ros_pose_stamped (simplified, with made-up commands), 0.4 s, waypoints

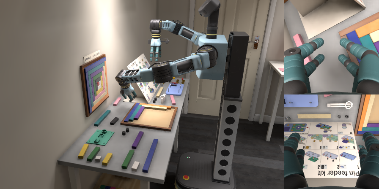R 409 -43 306, 0 0 -100, 0 100 0, 112, tips 19 -66 131, 19 66 131, -19 66 131, -19 -66 131. L 546 153 74, 1 -56 -83, -87 40 -28, 28, tips 18 22 131, 19 -22 131, -19 -23 131, -19 22 131. Base. Camera 93 1489 675, 24 -89 -38, -97 -26 -1
right_pose: {position: {x: 0.4094, y: -0.0426, z: 0.3055}, orientation: {x: 0.000, y: -1.000, z: 0.001, w: 0.000}}
right_gripper: {position: 0.1117}
right_thumb: {thumb_x: 0.0186, thumb_y: -0.0658, thumb_z: 0.1312}
right_index: {index_x: 0.0186, index_y: 0.0657, index_z: 0.1312}
right_middle: {middle_x: -0.0186, middle_y: 0.0657, middle_z: 0.1312}
right_ring: {ring_x: -0.0186, ring_y: -0.0657, ring_z: 0.1312}
left_pose: {position: {x: 0.5457, y: 0.1528, z: 0.0739}, orientation: {x: 0.487, y: -0.823, z: 0.255, w: 0.144}}
left_gripper: {position: 0.0282}
left_thumb: {thumb_x: 0.0184, thumb_y: 0.0224, thumb_z: 0.1309}
left_index: {index_x: 0.0186, index_y: -0.0220, index_z: 0.1311}
left_middle: {middle_x: -0.0186, middle_y: -0.0226, middle_z: 0.1313}
left_ring: {ring_x: -0.0186, ring_y: 0.0221, ring_z: 0.1311}
base: {forward: 0.0000, left: 0.0000, turn_left: 0.000}

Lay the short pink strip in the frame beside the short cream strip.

right_pose: {position: {x: 0.4094, y: -0.0431, z: 0.3054}, orientation: {x: 0.000, y: -1.000, z: 0.001, w: 0.000}}
left_pose: {position: {x: 0.6388, y: 0.0942, z: 0.0697}, orientation: {x: 0.701, y: -0.633, z: 0.312, w: 0.097}}
left_gripper: {position: 0.0283}
left_thumb: {thumb_x: 0.0184, thumb_y: 0.0219, thumb_z: 0.1308}
left_index: {index_x: 0.0186, index_y: -0.0221, index_z: 0.1311}
left_middle: {middle_x: -0.0186, middle_y: -0.0227, middle_z: 0.1312}
left_ring: {ring_x: -0.0186, ring_y: 0.0221, ring_z: 0.1310}
base: {forward: -0.0002, left: -0.0001, turn_left: 0.000}
